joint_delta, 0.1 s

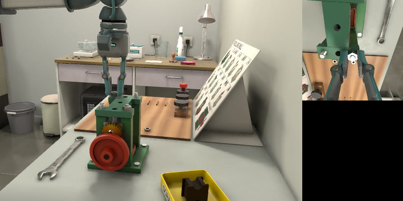R joints -8 94 124 124 0 -94 93, 750 98 165, 0 0 -100, -100 -9 0, 16. Torso joints 653. Base. Camera 931 -569 336, -13 95 -28, 99 14 3

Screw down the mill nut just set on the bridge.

R501500500500500500849484
